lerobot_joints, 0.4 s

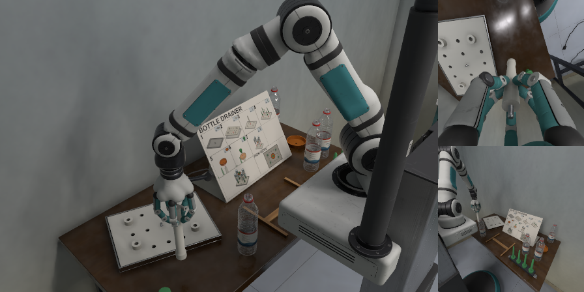R joints -45 25 112 0 42 -53, 407 345 228, -1 0 -100, -13 99 0, 20, tips 0 -18 146, 18 -6 146, 11 15 146, -10 15 146, -17 -5 146. Torso joints 835. Base. Camera -268 843 997, 60 -59 -54, -71 -70 -2
{"j1.pos": -44.6, "j2.pos": 25.4, "j3.pos": 112.3, "j4.pos": 0.5, "j5.pos": 42.4, "j6.pos": -53.1, "grip.pos": 13, "thumb_x.pos": 0.0, "thumb_y.pos": -18.2, "thumb_z.pos": 146.4, "index_x.pos": 17.6, "index_y.pos": -5.8, "index_z.pos": 145.7, "middle_x.pos": 10.6, "middle_y.pos": 14.7, "middle_z.pos": 145.9, "ring_x.pos": -10.2, "ring_y.pos": 14.7, "ring_z.pos": 146.0, "little_x.pos": -17.0, "little_y.pos": -5.2, "little_z.pos": 146.4, "t1.pos": 834.5, "forward.pos": 0.0, "left.pos": 0.0, "turn_left.pos": 0.0}

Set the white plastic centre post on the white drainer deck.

{"j1.pos": -35.8, "j2.pos": 31.7, "j3.pos": 103.5, "j4.pos": 0.2, "j5.pos": 44.9, "j6.pos": -85.9, "grip.pos": 3, "thumb_x.pos": 0.0, "thumb_y.pos": -5.1, "thumb_z.pos": 139.6, "index_x.pos": 1.4, "index_y.pos": -0.1, "index_z.pos": 136.4, "middle_x.pos": -0.4, "middle_y.pos": -0.3, "middle_z.pos": 135.9, "ring_x.pos": -0.8, "ring_y.pos": 0.2, "ring_z.pos": 136.5, "little_x.pos": 0.9, "little_y.pos": -0.7, "little_z.pos": 136.3, "t1.pos": 834.5, "forward.pos": -0.1, "left.pos": -0.2, "turn_left.pos": 0.0}
